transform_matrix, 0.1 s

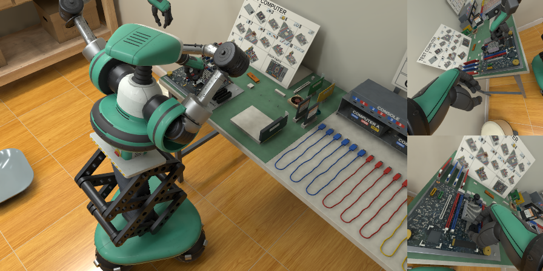R 397 66 917, 0 1 -100, 97 -25 0, 7, tips 16 33 124, 15 65 125, 7 45 62, -10 43 56, -22 42 51. L 455 365 1025, 1 0 -100, -49 87 -1, 13, tips 15 -33 125, 24 -61 126, 7 -61 126, -10 -41 66, -21 -39 59. Base. Camera -416 -951 1964, 44 51 -74, 76 -65 -1
right matrix: 0.250 0.968 0.000 0.397 0.968 -0.250 0.005 0.066 0.005 -0.001 -1.000 0.917; gripper: 0.007; thumb: 0.016 0.033 0.124; index: 0.015 0.065 0.125; middle: 0.007 0.045 0.062; ring: -0.010 0.043 0.056; little: -0.022 0.042 0.051
left matrix: -0.871 -0.491 0.010 0.455 -0.491 0.871 0.000 0.365 -0.009 -0.005 -1.000 1.025; gripper: 0.013; thumb: 0.015 -0.033 0.125; index: 0.024 -0.061 0.126; middle: 0.007 -0.061 0.126; ring: -0.010 -0.041 0.066; little: -0.021 -0.039 0.059
base: 0.000 0.000 0.000

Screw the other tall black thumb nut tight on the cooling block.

right matrix: 0.017 1.000 -0.001 0.399 1.000 -0.017 0.005 0.065 0.005 -0.001 -1.000 0.926; index: 0.015 0.066 0.125; middle: 0.007 0.045 0.063; little: -0.021 0.041 0.051
left matrix: -0.871 -0.491 0.010 0.455 -0.491 0.871 0.000 0.364 -0.009 -0.005 -1.000 1.024; gripper: 0.014; thumb: 0.015 -0.032 0.125; middle: 0.007 -0.060 0.126; little: -0.021 -0.040 0.059
